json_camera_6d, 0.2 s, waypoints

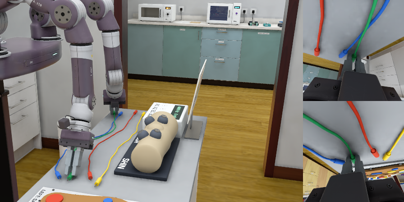R -242 213 1028, -12 96 -25, 99 8 -15, 11. L -170 45 1546, -9 64 76, -99 3 -15, 11. Base. Camera 1323, 2 -95 -31
{"right": {"position": [-0.242, 0.213, 1.028], "rotation": [0.121, 0.268, 0.956, 0.986, 0.080, -0.147], "gripper": 0.011}, "left": {"position": [-0.170, 0.045, 1.546], "rotation": [0.118, 0.768, -0.630, -0.989, 0.030, -0.148], "gripper": 0.011}, "base": [0.000, 0.000, 0.000]}

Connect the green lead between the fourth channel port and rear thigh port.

{"right": {"position": [-0.242, 0.199, 1.023], "rotation": [0.191, 0.236, 0.953, 0.976, 0.055, -0.210], "gripper": 0.000}, "left": {"position": [-0.170, 0.029, 1.541], "rotation": [0.168, 0.724, -0.669, -0.983, 0.068, -0.173], "gripper": 0.000}, "base": [0.000, 0.000, 0.000]}
